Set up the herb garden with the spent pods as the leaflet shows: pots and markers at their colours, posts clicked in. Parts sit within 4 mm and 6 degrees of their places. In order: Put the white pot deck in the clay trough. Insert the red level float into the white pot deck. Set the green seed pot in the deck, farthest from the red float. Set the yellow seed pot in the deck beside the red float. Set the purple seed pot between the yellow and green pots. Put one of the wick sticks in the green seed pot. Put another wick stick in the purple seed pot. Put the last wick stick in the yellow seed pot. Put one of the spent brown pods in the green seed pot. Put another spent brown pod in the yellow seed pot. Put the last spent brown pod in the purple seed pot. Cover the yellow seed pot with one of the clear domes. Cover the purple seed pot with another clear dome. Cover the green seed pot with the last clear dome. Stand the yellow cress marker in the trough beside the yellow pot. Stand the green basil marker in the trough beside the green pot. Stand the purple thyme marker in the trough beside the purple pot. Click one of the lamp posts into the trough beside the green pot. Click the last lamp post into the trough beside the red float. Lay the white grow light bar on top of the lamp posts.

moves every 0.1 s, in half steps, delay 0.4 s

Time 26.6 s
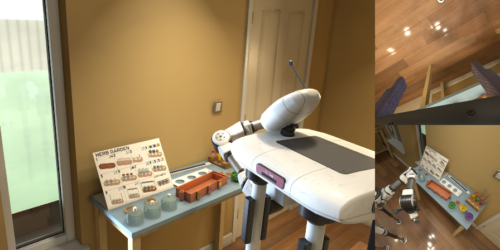C517 R629663642500600500410500457110e546638630

hold
R500496500
R500484500e500484500
R500468500e500468500
R500454500e500456500
R500446500e502452498
R500450500e502454498
R500460500e500460500
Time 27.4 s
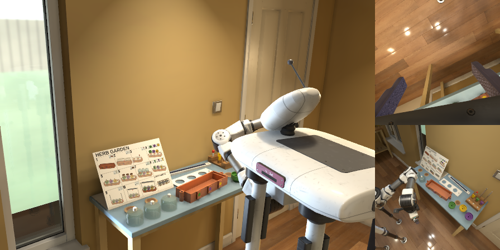C517 R629662643500600500410500457110e546637629

R500462500e500460500
R500460500e500460500
R500462500e500462500
R500464500e500464502
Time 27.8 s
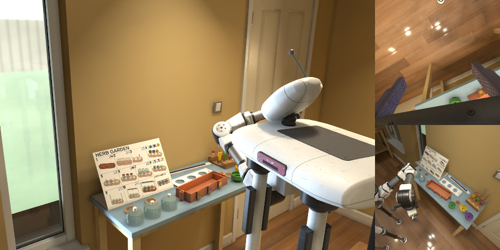C517 R629650643500600500410500457110e546627629

R500462500e500460502
R500466500e498460502
R500478500e496472501
hold
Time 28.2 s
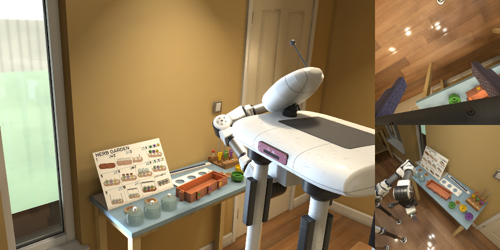C517 R629642643500600500410500457110e546619629

R500500500
hold
hold
hold
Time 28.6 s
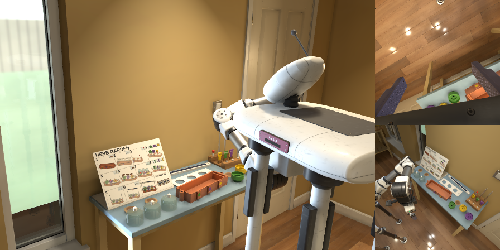C517 R629637642500600500410500457110e546611630

B501499500
B503496502
B507491504
B511486507
B515481509
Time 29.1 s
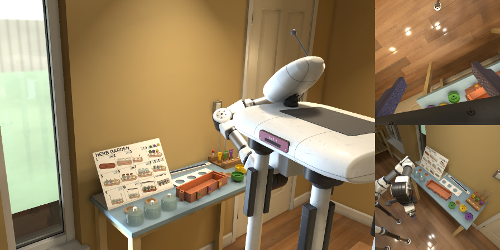C517 R629637642500600500410500457110e545611630

B518476511
B521472513
B525469515
B528466517
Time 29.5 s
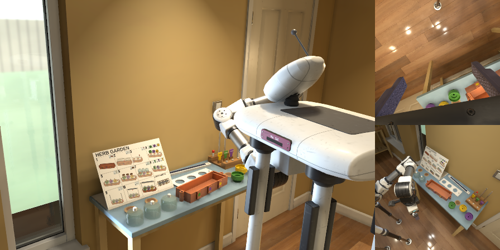C517 R629636647500600500410500456110e546611633

B530462518
B531460519
B533458520
B534457521
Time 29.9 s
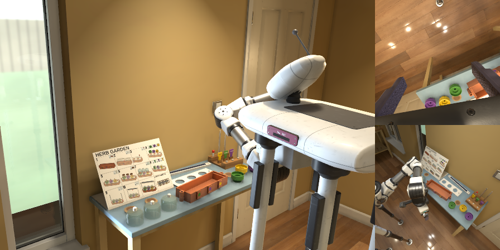C517 R630636661500600501412500452110e548611643

B535456521
B535456521
B534457521
B533458521
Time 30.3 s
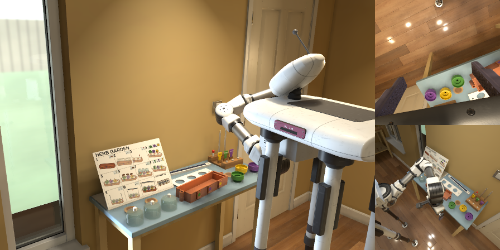C517 R631636682500600500415500448110e549611658

B532459520
B531461518
B528464517
B526468516
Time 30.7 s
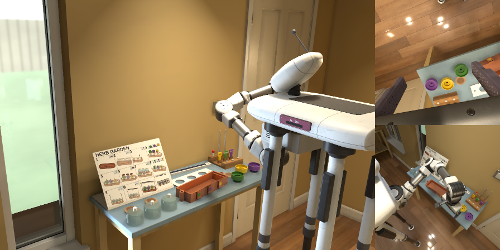C517 R630637704500600500418500442110e550611675

B523471514
B520475512
B516479510
B512484508
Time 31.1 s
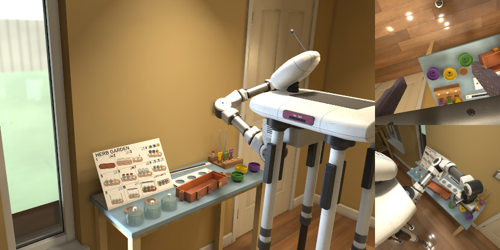C517 R628637723500600500421500438110e550611690

B508489505
B504494502
hold
hold
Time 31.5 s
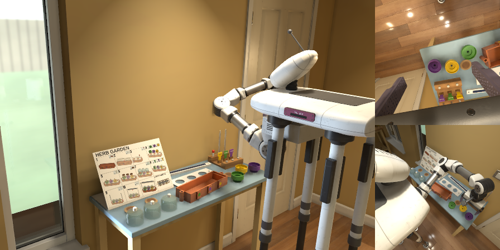C517 R627637734500600500423500436110e549611700

hold
hold
hold
hold
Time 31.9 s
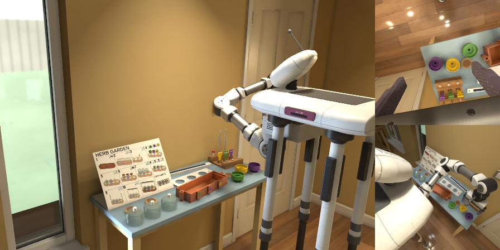C517 R626637737500600500424500435110e549611703

hold
R474508500500500500468
R445520500500500500460e461514464
R423540501500498500460e446522445
R415554499500498500460e442514429
R413564499e444524429
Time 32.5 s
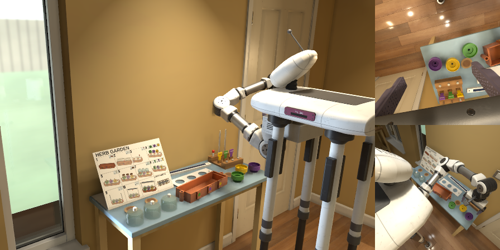C517 R626637737500600500424500435110e549611703

R413566499500500500485e450526430
R415568499e456532433
R415566499e465514426
R415568499e468518430
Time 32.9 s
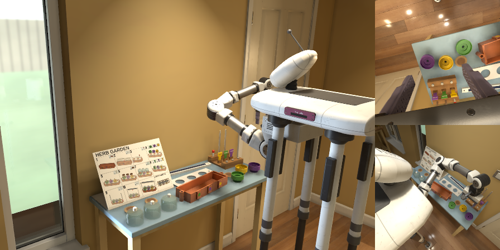C517 R612644737500600500425500434073e539615692

R415568499500498502500
R417570500
R417570500500498500497
R417570500500498500497
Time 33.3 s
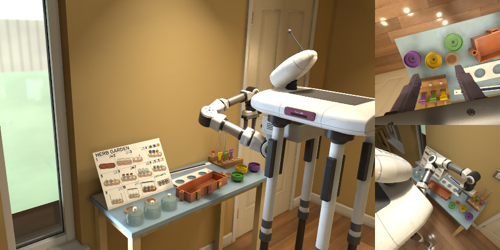C517 R594658737500600500424500435058e529620678

R417570500
R417570500
R417570500
R419570500
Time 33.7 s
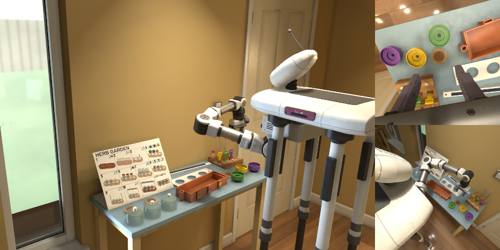C517 R577673737500600500425500434058e523629666

R419572500
R419572498500498502500
R419572498
R421574498
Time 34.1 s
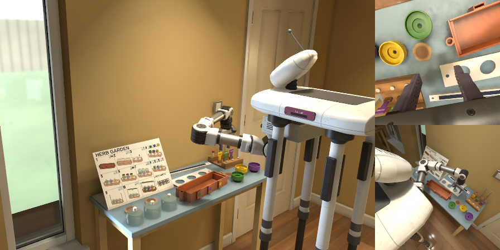C517 R559688738500600500425500433055e520639657

R421574500
R423576501
R427576499
R444568498
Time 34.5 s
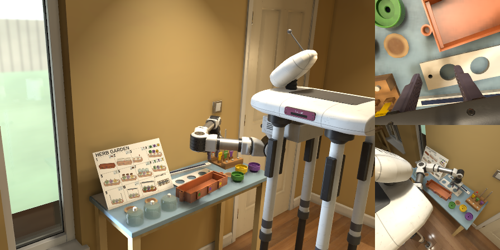C517 R542703738500600499426500433055e519647651

R462556498
R482532501
R494510501500498500500
hold
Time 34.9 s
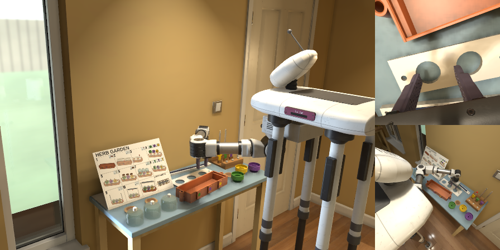C517 R528717738500600500426500433055e519654649

hold
hold
hold
R500520500502500500500
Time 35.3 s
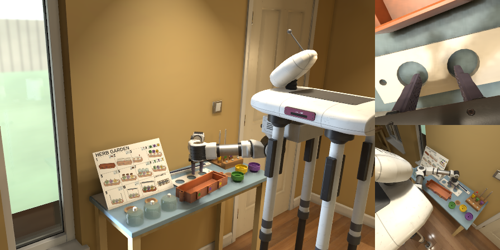C517 R521726738500600500426500433055e520657649

R502536502502502500490
R500534502502502500500
R500518502
R500508498
hold
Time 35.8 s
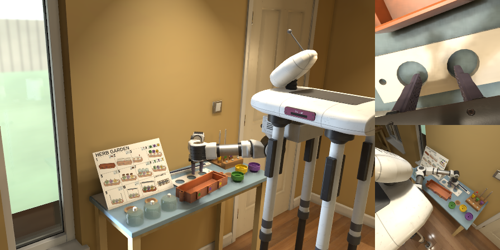C517 R521727738500600500426500432055e520658649

R500500500
R500500502500498500460
R500500500500498500460
R500500500500500500490
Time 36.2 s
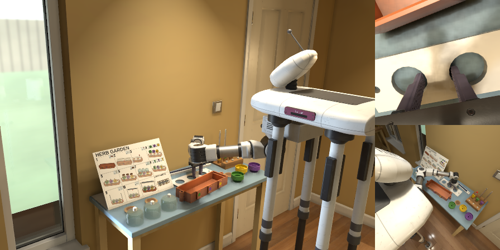C517 R521732738500600501426500433045e520660649

R500500500500500500490
R500500500500500500490
hold
hold
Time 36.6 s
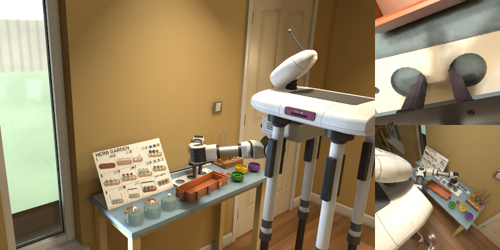C517 R521732738500600501426500432036e520661649

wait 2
R505468495e499494494
R510436489
R515412478
R521404465500498500500
R528410448
R530424432500496500500
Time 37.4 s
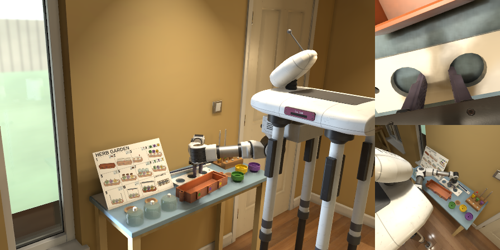C517 R522728738500600501426500432036e520660648

R529456413498494500500
R527486401498492500500
R526514395498490498500
R525532401500490498500
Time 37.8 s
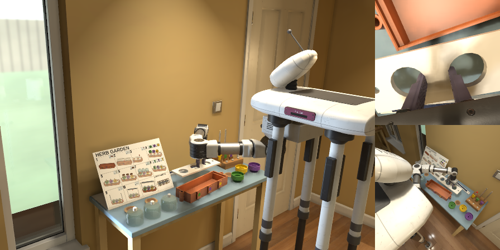C517 R526710729499600502427500432036e519651640

R520544424e529528426
R511544451500496500500e521528453
R506530477
hold
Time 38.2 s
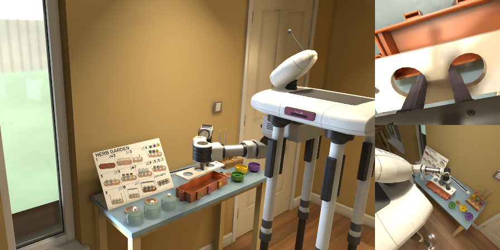C517 R531707711499600501431500428036e522648621

hold
hold
R500510498498500500500
R500522498
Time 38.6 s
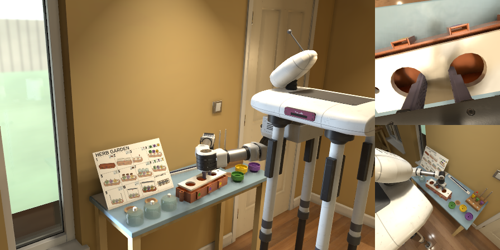C517 R534716700500600501433501425036e527653609

R500528500
R500526500
R500516500
hold
